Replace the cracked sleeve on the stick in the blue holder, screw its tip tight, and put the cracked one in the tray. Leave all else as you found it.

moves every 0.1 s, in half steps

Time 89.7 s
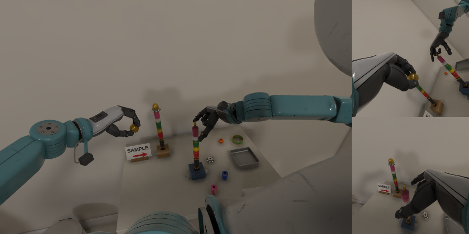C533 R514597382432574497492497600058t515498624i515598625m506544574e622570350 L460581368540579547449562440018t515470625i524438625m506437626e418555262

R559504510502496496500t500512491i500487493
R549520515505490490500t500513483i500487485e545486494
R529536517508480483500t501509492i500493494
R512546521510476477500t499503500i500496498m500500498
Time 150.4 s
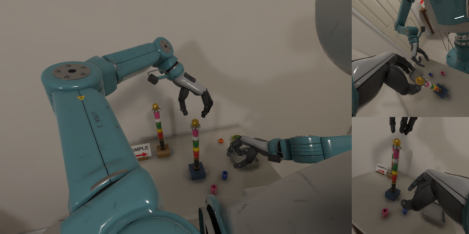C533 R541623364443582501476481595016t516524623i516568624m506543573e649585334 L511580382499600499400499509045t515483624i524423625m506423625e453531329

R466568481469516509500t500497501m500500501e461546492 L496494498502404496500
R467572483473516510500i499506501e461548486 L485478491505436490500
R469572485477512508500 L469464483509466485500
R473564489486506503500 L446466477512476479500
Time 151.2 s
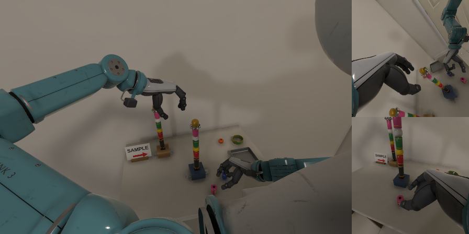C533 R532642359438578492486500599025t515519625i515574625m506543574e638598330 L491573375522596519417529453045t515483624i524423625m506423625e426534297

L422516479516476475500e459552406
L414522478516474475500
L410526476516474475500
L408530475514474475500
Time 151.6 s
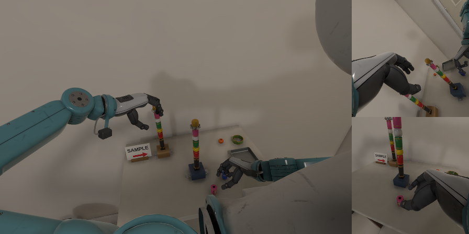C533 R532642360438578492486500599025t515519625i515574625m506543574e638598330 L473577371534587535434549443045t515483624i524423625m506423625e418546277

L412528478514476475500
L429522483512480481500
L449516487509486487500
L474508494
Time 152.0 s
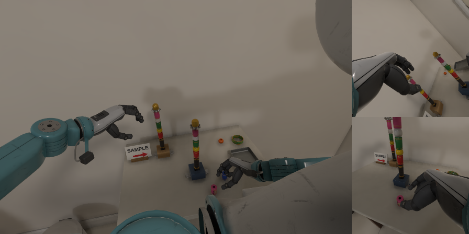C533 R532642360438578492486500599025t515519625i515574625m506543574e638598330 L460581368540579547449561440045t515483624i524423625m506423625e418552263

hold
hold
hold
hold
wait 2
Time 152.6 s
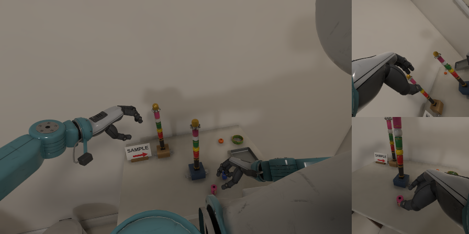C533 R532642360438578492486500599025t515519625i515574625m506543574e638598330 L460581368540579547449561440045t515483624i524423625m506423625e418552262

R486516499t500502500i500498500
R474530498
R472534495
R480532496
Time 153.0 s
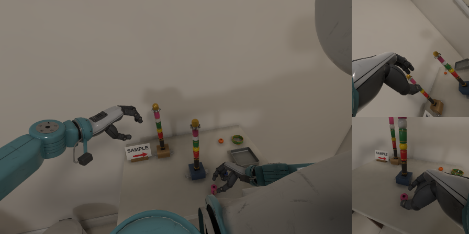C533 R528647359438578492486500599022t516521625i515573625m506543574e633601329 L460581368540579547449561440045t515483624i524423625m506423625e418552262

R484530497e482512494
R488524499e486508497
R494514499e492506497
Re498504498
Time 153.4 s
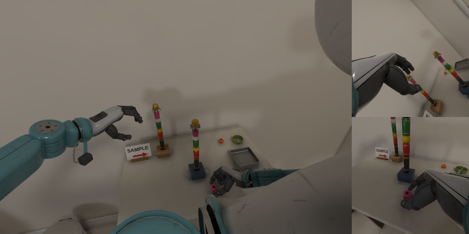C533 R525652359438578492486500599022t516521625i515573625m506543574e630604328 L460581368540579547449561440045t515483624i524423625m506423625e418552262

L500500500
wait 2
Rt500506500i500495500
hold
Rt500506500i500494500
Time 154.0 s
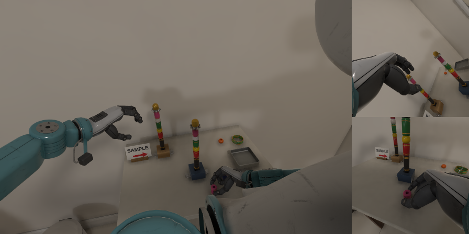C533 R526652359438578492486500599015t516526625i515569626m506543574e630604328 L460581368540579547449561440045t515483624i524423625m506423625e418552262

Rt500506500i500494500
Rt499505500i500494500
Rt499505500i500494500
Rt500502499i500497499
Rt501506498i501494498m500500498
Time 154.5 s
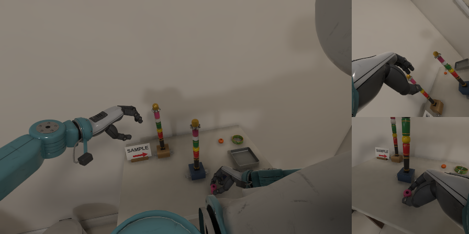C533 R526652359438578492486500599009t515530625i515564626m506543574e630604328 L460581368540579547449561440045t515483624i524423625m506423625e418552262

Rt501508497i501492497m500500497
Ri501493498m500500497
Rt501509498m500500497
Rm500500497
Rm500500497
hold
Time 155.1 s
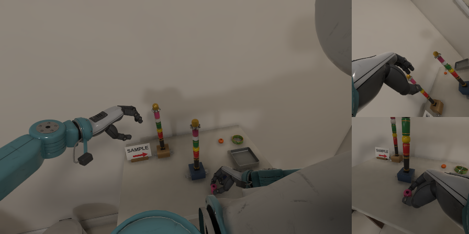C533 R526652359438578492486500599008t516531624i515564625m506544569e630604328 L460581368540579547449561440045t515483624i524423625m506423625e418552262

Rm500500497
R500498500t501510497i502490497m500500497
R500494500t501511497i502489497m500500497
R500488502m500500497
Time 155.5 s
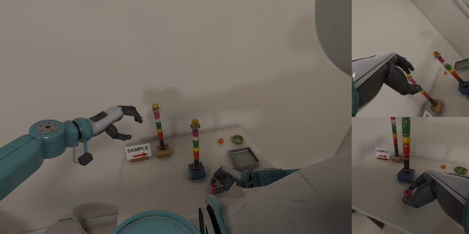C533 R525651359438578492486500599008t516531624i516563625m506544566e631604328 L460581368540579547449561440045t515483624i524423625m506423625e418552262

R500480502i501489497
R500482500
R500490500m500501498
hold
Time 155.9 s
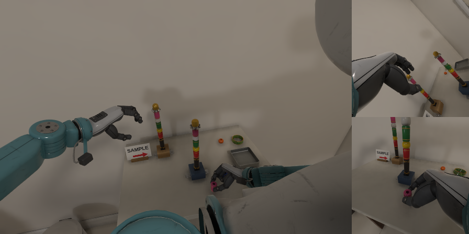C533 R525649359438578492486500599008t516531624i515563625m507544563e631603329 L460581368540579547449561440045t515483624i524423625m506423625e418552262

hold
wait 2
R501474506
R506450517500502500500e508474521
R516450546500510500500e510470525
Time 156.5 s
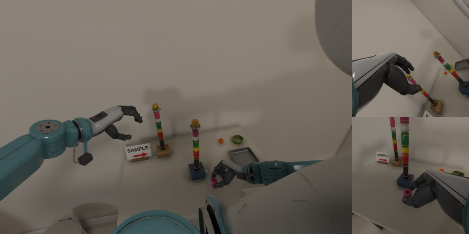C533 R526643361438578492487499599008t516531624i515563625m507545562e632600331 L460581368540579547449561440045t515483624i524423625m506423625e418552262

R527464573500520500500e508474519
R540478588500524500500e513478513
R550486589500524500500e517480510
R562490584500526500500e524484504
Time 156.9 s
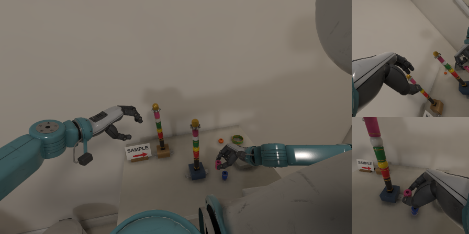C533 R534638378437578502502500600008t516531624i515563625m507545562e635595334 L460581368540579547449561440045t515483624i524423625m506423625e418552262

R571492575500526500500e530486499
R580492564500526500500e539488494
R590494553500526500500e545488488
R593502541502526500500e548490480
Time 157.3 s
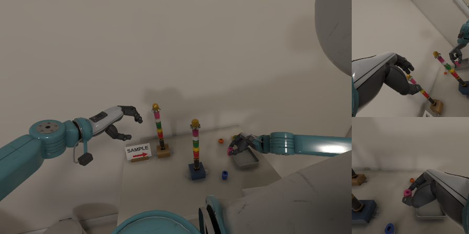C533 R551636392438578513521500598008t516531624i515563625m507545562e643592333 L460581368540579547449561440045t515483624i524423625m506423625e418552262

R589510532502522500500
R561526518500514500500
R529538507
R508528503
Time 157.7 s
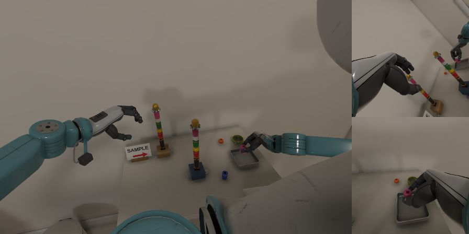C533 R564641397440577520532500595008t516531624i515563625m507545562e649593329 L460581368540579547449561440045t515483624i524423625m506423625e418552262

hold
hold
hold
hold
R500518502
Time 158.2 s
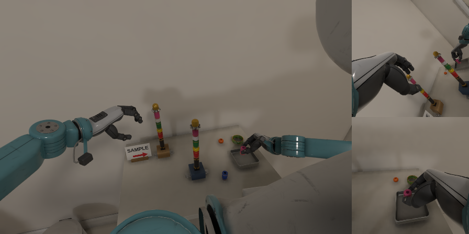C533 R565642397440578521532499595008t516531624i515563625m507545562e648593329 L460581368540579547449561440045t515483624i524423625m506423625e418552262

R500534502
R500538502
R498530502
R500524500
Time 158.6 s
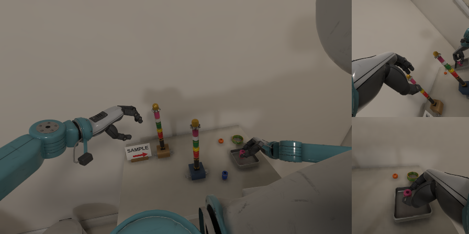C533 R564649397440578520532500595008t516531624i515563625m507545562e646596327 L460581368540579547449561440045t515483624i524423625m506423625e418552262

R500518500
R500510500
hold
hold
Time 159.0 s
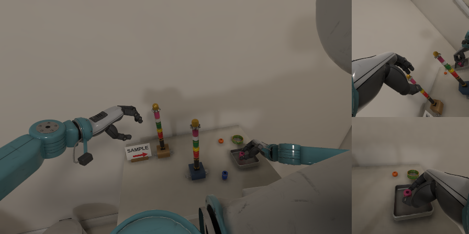C533 R564651397440577521532499595009t516531625i515564625m507545562e645598327 L460581368540579547449561440045t515483624i524423625m506423625e418552262

Rt501505499i501495499
Rt500499500i500499500
Ri500501500
Rt500499500i500502500
Rt500498500i500502500
R500498500t500497500i500503500
R500480500t500492500i500507500m500499504e507486509
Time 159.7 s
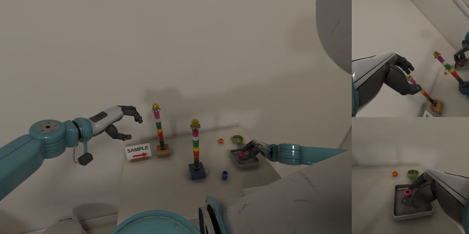C533 R564651397440578520532500595014t516527625i515567626m507545562e645598327 L460581368540579547449561440045t515483624i524423625m506423625e418552262

R502458500i500506500m500499506
R508430499m500500506
R514408495m500500506
R523396492m500500506e541448512
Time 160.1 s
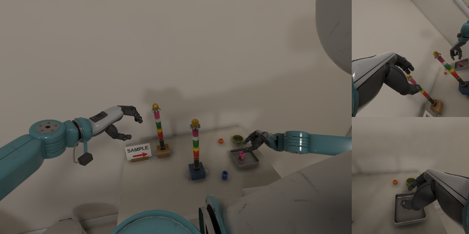C533 R566638397440577521532499595022t516521625i515572626m507544569e650591329 L460581368540579547449561440045t515483624i524423625m506423625e418552262

R529400491e543444508
R527420492
R519442494
R508470497m500500501
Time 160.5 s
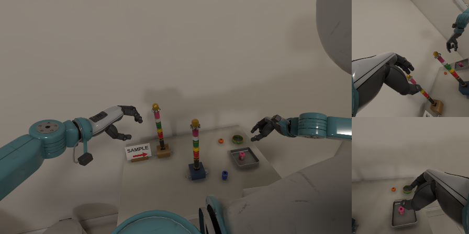C533 R571620395440577521532499595022t516521625i515573626m507544574e658582329 L460581368540579547449561440045t515483624i524423625m506423625e418552262

R502490500
hold
hold
hold
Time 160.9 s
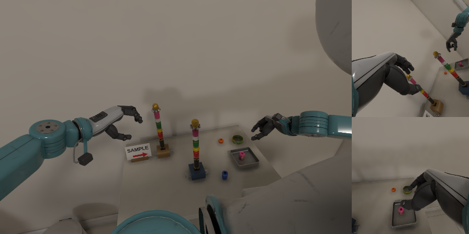C533 R571619395440578520532499595022t516521625i515573626m507544574e658582329 L460581368540579547449561440045t515483624i524423625m506423625e418552262

hold
hold
hold
hold
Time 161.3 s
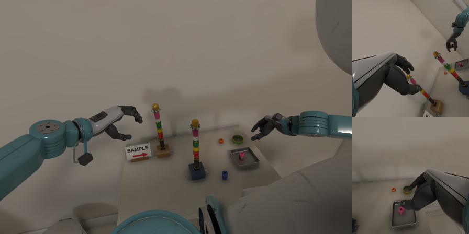C533 R571619395440578521532499595022t516521625i515573626m507544574e658582329 L460581368540579547449561440045t515483624i524423625m506423625e418552262

done
